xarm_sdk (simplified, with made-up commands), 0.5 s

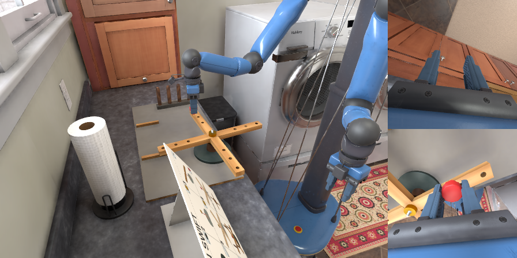R 617 -105 155, 0 0 -100, -24 -97 0, 34. L 301 421 70, 4 4 -100, -22 98 3, 45. Base. Camera 860 797 683, -21 -80 -56, -96 28 -4
right.set_servo_cartesian([616.9, -104.6, 154.8, 179.9, -0.1, -13.8])
right.set_gripper_position(311)
left.set_servo_cartesian([301.0, 421.1, 69.8, 178.5, 2.5, -167.4])
left.set_gripper_position(405)
base.move(0.0, 0.0, 0.0)

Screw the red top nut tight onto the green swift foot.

right.set_servo_cartesian([590.6, -1.4, 164.6, 180.0, 0.1, 6.2])
right.set_gripper_position(285)
left.set_servo_cartesian([300.9, 421.2, 69.8, 178.5, 2.5, -167.4])
base.move(0.1, -0.1, 0.0)
